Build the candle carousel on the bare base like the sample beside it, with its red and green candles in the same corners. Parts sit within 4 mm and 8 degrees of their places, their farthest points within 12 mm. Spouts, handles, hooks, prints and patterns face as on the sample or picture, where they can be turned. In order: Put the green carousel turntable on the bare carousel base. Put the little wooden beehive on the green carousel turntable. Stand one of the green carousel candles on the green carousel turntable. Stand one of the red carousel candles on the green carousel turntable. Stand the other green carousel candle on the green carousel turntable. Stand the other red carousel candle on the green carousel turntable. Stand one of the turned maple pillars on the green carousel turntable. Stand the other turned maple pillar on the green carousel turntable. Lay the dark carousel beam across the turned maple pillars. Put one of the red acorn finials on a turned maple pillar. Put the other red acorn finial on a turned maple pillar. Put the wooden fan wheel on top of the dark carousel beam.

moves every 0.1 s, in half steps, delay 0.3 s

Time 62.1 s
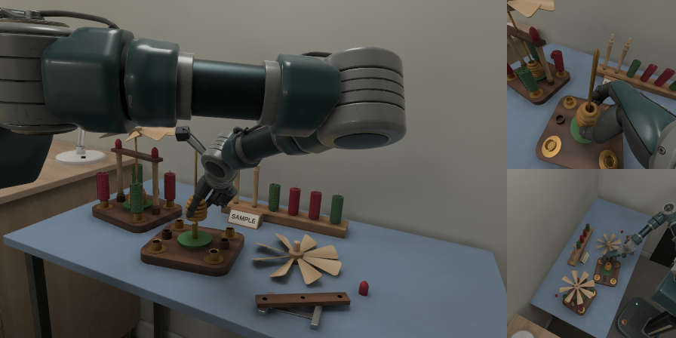C516 R470585451452587516531500595045t515516625i524575625m506575625r490543556l478542551e529511357

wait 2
R496502501
R495506504
R495510504
R496512501
R497512500
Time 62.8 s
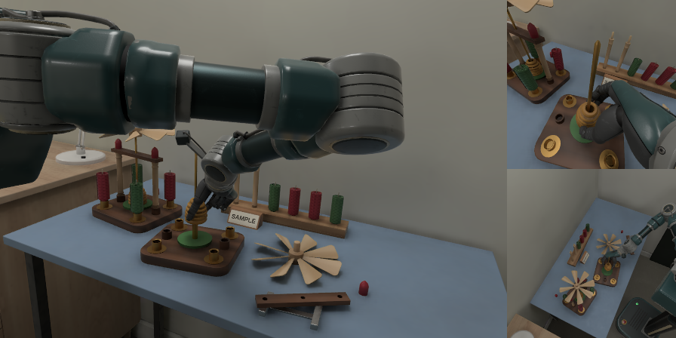C516 R470586451453587516531500595045t515516625i524575625m506575625r490543556l478542551e529511358

R497510500
R497510500
R497512500
R497512500
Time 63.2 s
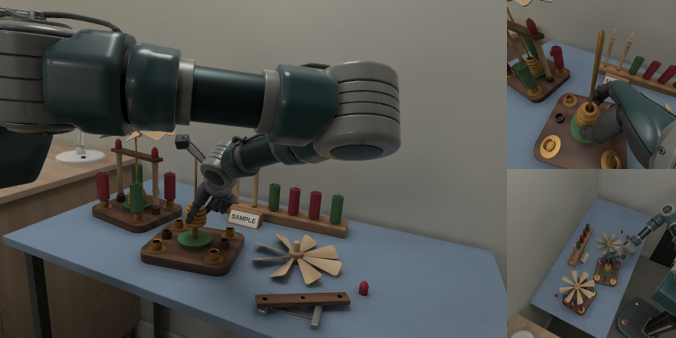C516 R470588452453587516531500595045t515516625i524575625m506575625r490543556l478542551e529514358

R497510500
R497510500
R497510500
R497512500
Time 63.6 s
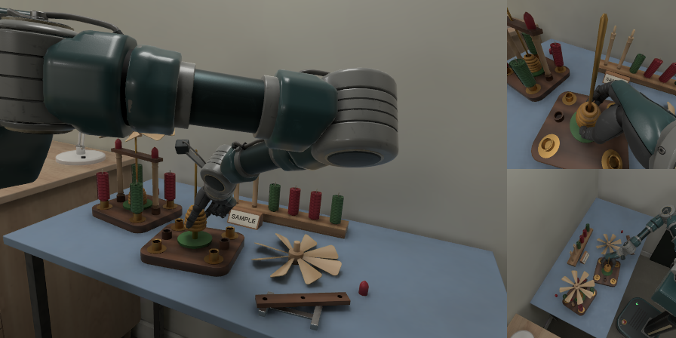C516 R470591452452587516531500595045t515516625i524575625m506575625r490543556l478542551e528516358

R497512500
R497512500
R497510500t502513498i499494499m501494498
R497510500
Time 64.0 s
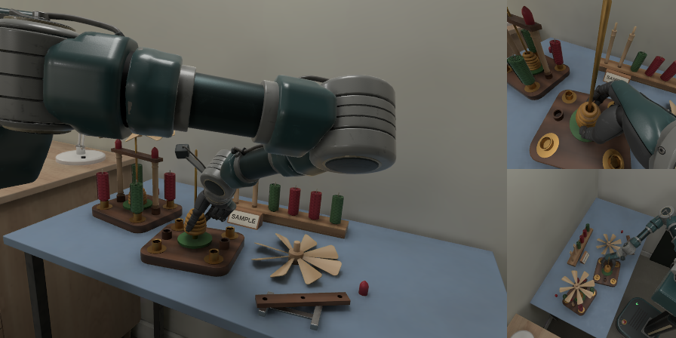C516 R470593452452587516531500595045t515516625i524575625m506575625r490543556l478542551e528518358

R497510500
R497512500
R499512498
R499510498
